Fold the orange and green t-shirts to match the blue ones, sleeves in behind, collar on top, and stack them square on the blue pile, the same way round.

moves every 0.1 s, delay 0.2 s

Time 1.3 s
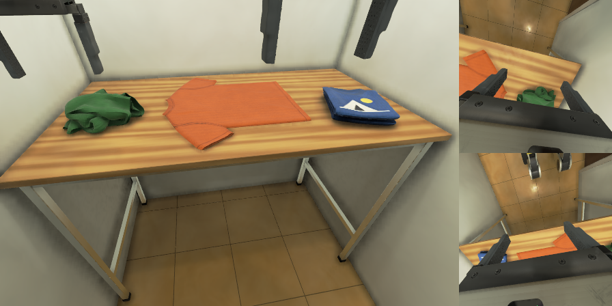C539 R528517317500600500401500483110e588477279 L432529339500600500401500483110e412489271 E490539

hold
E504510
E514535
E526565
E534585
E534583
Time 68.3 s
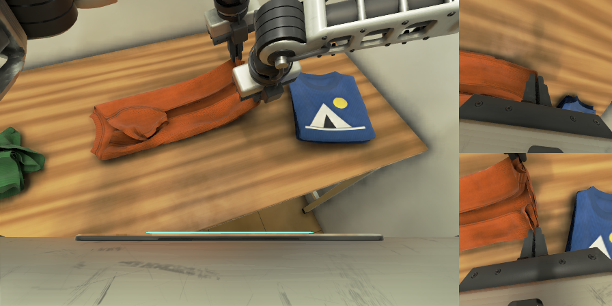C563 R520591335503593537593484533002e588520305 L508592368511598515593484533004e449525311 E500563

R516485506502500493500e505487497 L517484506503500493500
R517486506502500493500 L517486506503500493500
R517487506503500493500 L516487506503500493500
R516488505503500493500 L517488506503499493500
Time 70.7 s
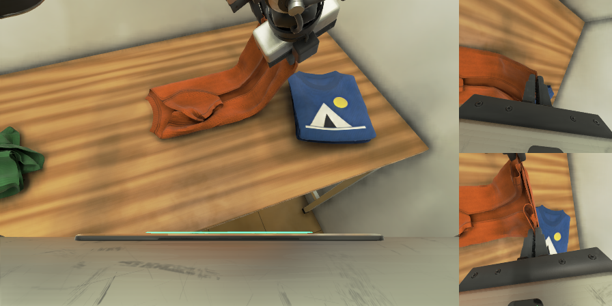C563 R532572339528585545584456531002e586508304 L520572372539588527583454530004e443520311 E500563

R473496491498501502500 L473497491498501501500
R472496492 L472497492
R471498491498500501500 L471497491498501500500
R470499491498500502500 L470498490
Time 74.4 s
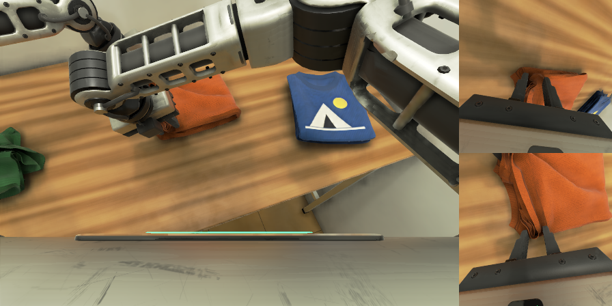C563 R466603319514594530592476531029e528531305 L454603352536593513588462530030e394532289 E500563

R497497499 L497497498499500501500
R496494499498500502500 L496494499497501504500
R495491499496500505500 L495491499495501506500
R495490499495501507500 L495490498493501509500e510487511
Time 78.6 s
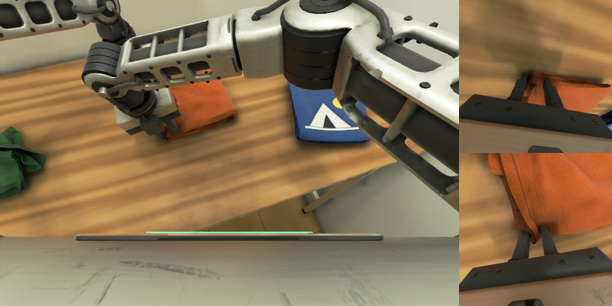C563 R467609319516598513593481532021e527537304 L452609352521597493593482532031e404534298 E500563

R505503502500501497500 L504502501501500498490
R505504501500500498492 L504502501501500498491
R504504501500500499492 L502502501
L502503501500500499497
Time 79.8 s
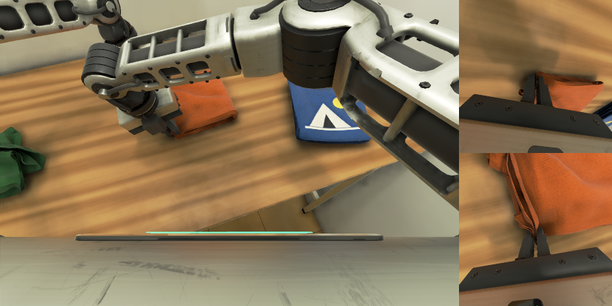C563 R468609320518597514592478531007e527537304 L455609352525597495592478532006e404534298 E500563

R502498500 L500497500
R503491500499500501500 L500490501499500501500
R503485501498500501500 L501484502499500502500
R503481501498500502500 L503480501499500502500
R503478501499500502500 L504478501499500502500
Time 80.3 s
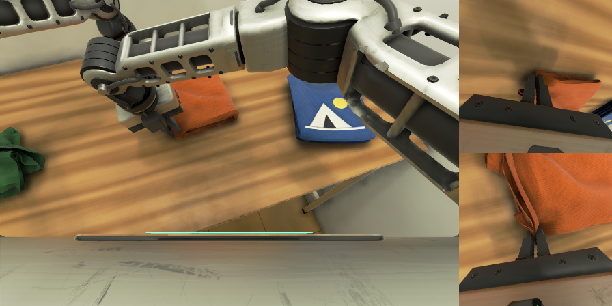C563 R469605320517598513593479532007e529534305 L455605352524597493592479532006e404532298 E500563

R504476501499500502500 L505477502498500502500
R506475502498500502500 L507475502499501502500
R508474503 L508474503499501502500
R510474503499500502500 L510473504499500503500
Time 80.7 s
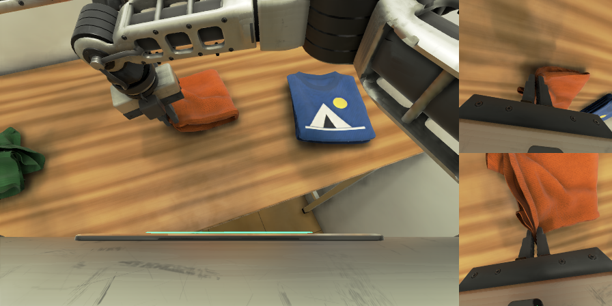C563 R471595320514598511593483532007e534529307 L458595353521597492593483532006e406527299 E500563

R512473504499500502500 L513473504499500503500
R515473505498500502500 L515474505499500502500
R516474505498500502500 L516474506498500502500e518483508
R517475506499500502500 L516475506498500503500e520483508
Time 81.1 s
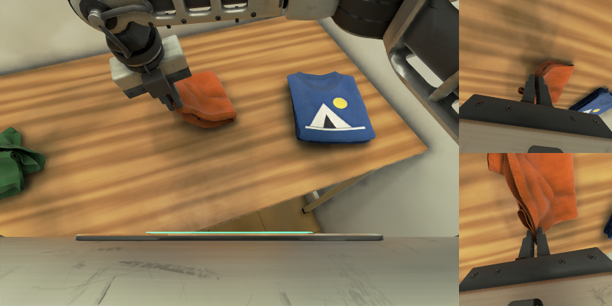C563 R476583322511599510594487532007e542523309 L463583355517598490594487532006e411522302 E500563

R518476506499500502500 L518476506499500503500e521489509
R519477507498500502500 L519477507499500502500e522491508
R521479507498500502500 L521479507499500502500
R522480507499500502500 L522480508499500502500
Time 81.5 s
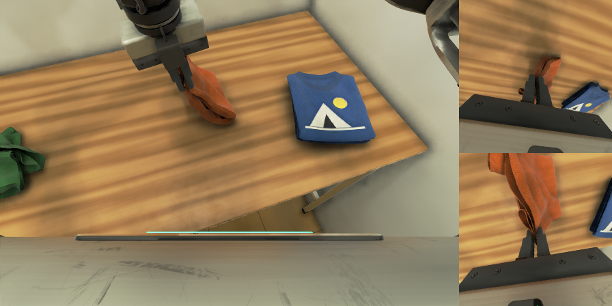C563 R484573325508599508594490532007e551518311 L471573358514598488594491533006e420516306 E500563

R522481507499500502500 L522480508499500502500
R521481507499500502500 L521482507499500502500
R520482507499500502500 L520483507499501502500
R519483506498500502500 L519483507499501502500
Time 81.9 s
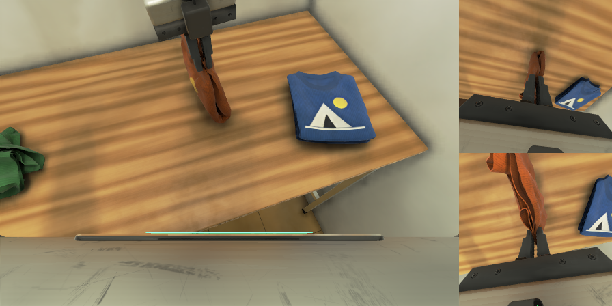C563 R493564328504600506595494532007e562515311 L480564361511598486594494533006e433512309 E500563

R518484506498500502500 L518484506499500503500
R516485506499500502500 L516485505
R515487505499500502500 L514487505500500502500
R513488504 L513488505500500502500
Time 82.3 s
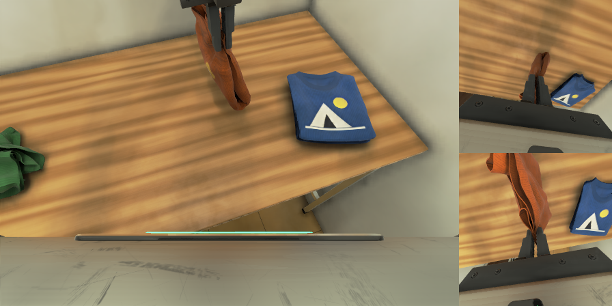C563 R501557331501600504595498532007e569512309 L488557363507598484595498532006e447510310 E500563

R511490504499500501500 L511490504499500502500
R506494502 L506494502
R502498501 L502499501
hold
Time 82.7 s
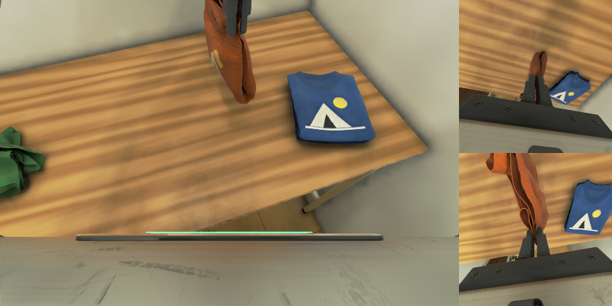C563 R506553332499600503595500532007e573511308 L492552365505598483595500532006e460510309 E500563

hold
hold
hold
hold
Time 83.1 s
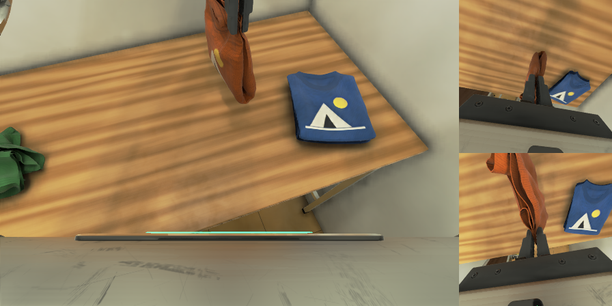C563 R506553332499600503595500532007e573511308 L492553365505598483595500532006e461510309 E500563

hold
hold
hold
hold
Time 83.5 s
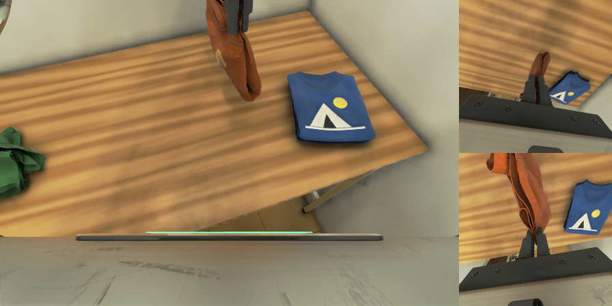C563 R506553332499600503595500532007e573511308 L492553365505598484595500532006e461510309 E500563

hold
hold
hold
hold
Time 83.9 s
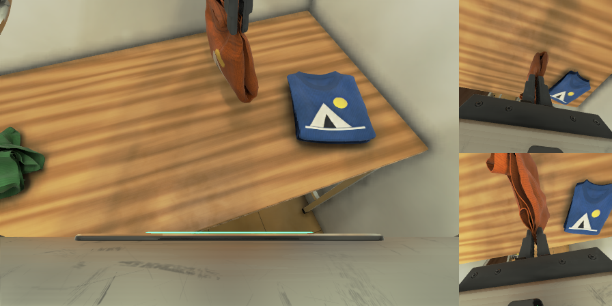C563 R506553332499600503595500532007e573511308 L492553365505598484595500532006e461510309 E500563

hold
hold
hold
hold
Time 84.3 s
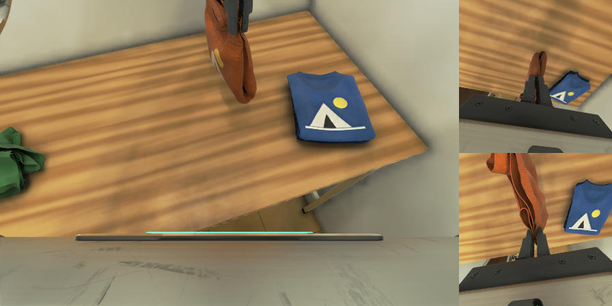C563 R506553332499600503595500532007e573511308 L492553365505598484595500532006e461510309 E500563

hold
hold
Re502492498
Re502479495
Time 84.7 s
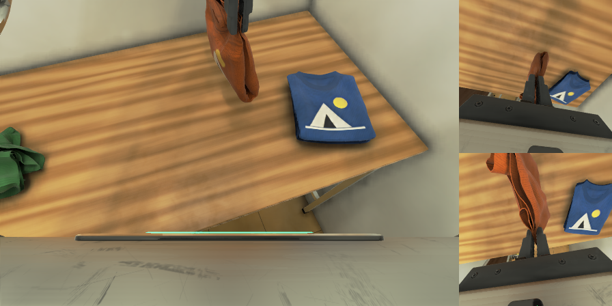C563 R506553332499600503595500532007e573511308 L492553365505598484595500532006e461510309 E500563

Re502471492
Re500468490
Re498469489
Re496469488
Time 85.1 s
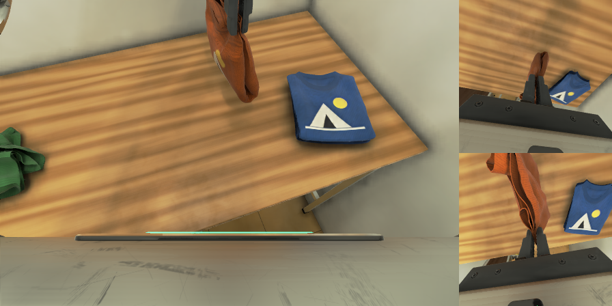C563 R506553332499600503595500532007e574500305 L492553365505598484595500532006e461510309 E500563

Re493470487
Re491471486
Re489472485
R500499500500500501500e489475486
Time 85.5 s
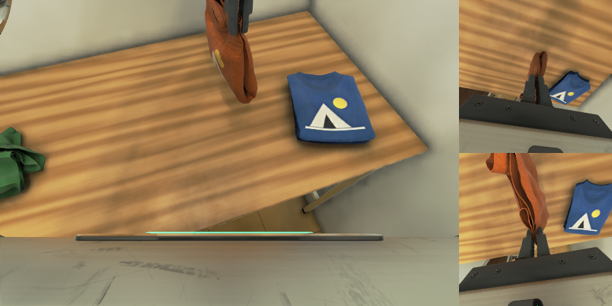C563 R506553332499600503595500532007e570487300 L492553365505598483595500532006e461510309 E500563

Re493486491
hold
hold
hold
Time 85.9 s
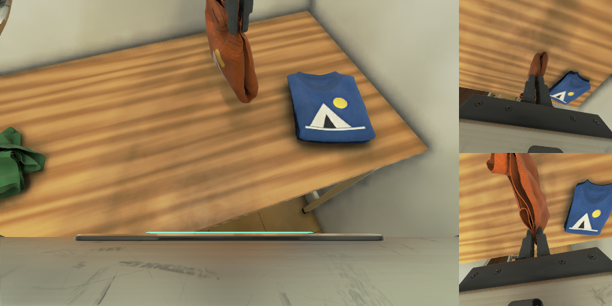C563 R506553332499600503595500532007e567481296 L492553365505598484595500532006e461510309 E500563

hold
hold
hold
Re495492495
Re489484490
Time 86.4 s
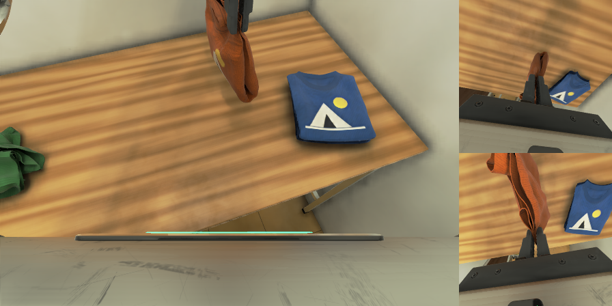C563 R506553332499600503595500532007e567481296 L492553365505598484595500532006e461510309 E500563

Re485482487
Re484483486
Re485486488
hold
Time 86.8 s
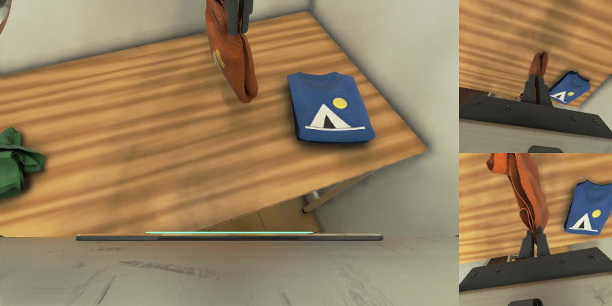C563 R506553332499600503595500532007e562474291 L492553365505598484595500532006e461510309 E500563

hold
hold
hold
R504500500500497500500 L501500499500498500500
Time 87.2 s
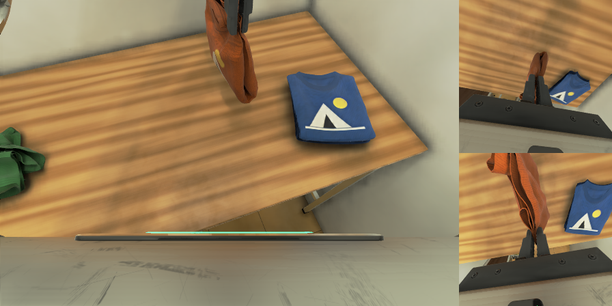C563 R506553332499600503595500532007e560472289 L492553365505598484595500532006e461510309 E500563

R508500500500495500500e512504503 L503500498499495500500
R510500501499494500500e516507505 L504499498499494500500
R511500501499493500500e516507504 L504500498499493501500
R512500501499493501500 L504499497499493501500
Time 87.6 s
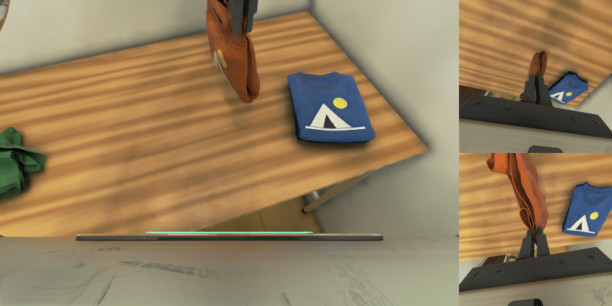C563 R508553332499600502593500538007e564473291 L493553364506598483593501538006e460510309 E500563

R513499501499492501500 L505499496499492500500
R514499501499491500500 L506499496499492500500
R514500501498491500500 L505500496499491500500
R516500502498491500500 L506500496498490500500
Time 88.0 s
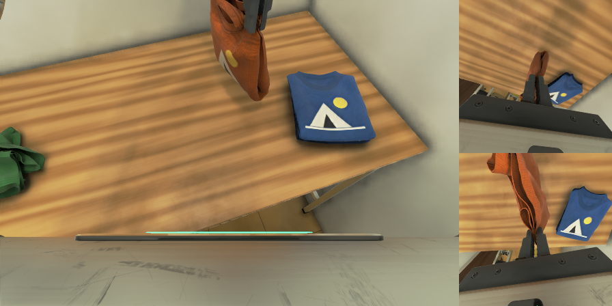C563 R514553333498600501587502548007e570475291 L495552363508598482588502548006e459509309 E500563

R517500502499490500500 L507500495498490500500
R516500501499490500500 L508500494498490501500
R516499501498490500500 L507499494499490501500
R517499502498489500500 L507500493499489500500
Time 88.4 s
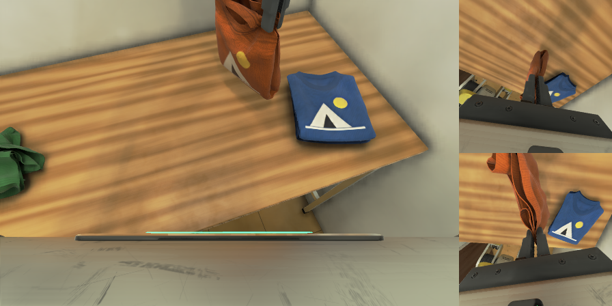C563 R521553334497600498580503560007e576477291 L498552361510598481579504561006e458509309 E500563

R517500502498488500500 L507500493498489499500
R517500501498488500500 L508499492498489499500
R518499501499488500500e517511501 L509499491498489500500
R518499501499488499500e517511501 L509499490498488500500
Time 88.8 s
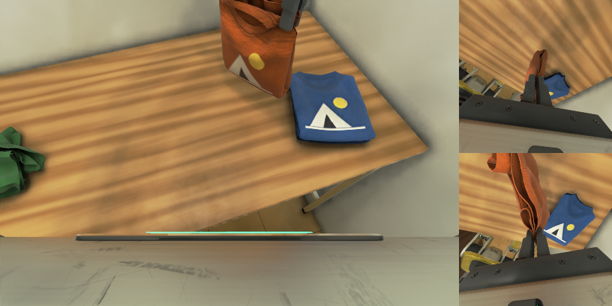C563 R528552334498600495568505573007e582480291 L502552358513597481569505573006e453508309 E500563

R518500501498488499500e513508500 L509500490498488500500
R516500501498488499500 L509500489498488500500
R517500500498488500500 L509499488499488499500
R517499499498488500500 L510499487499488499500
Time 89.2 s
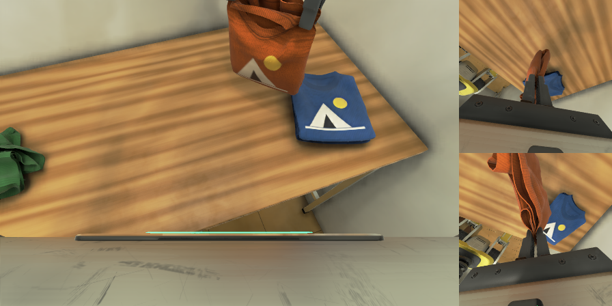C563 R536552335500600493554506584007e588484291 L506552353516597481555507583006e450507309 E500563

R516499499498488499500 L510499487498488499500
R515500499499488499500 L510500487498488499500
R515500499499488499500 L510500486498488499500
R515499499498488499500 L510499485498488499500
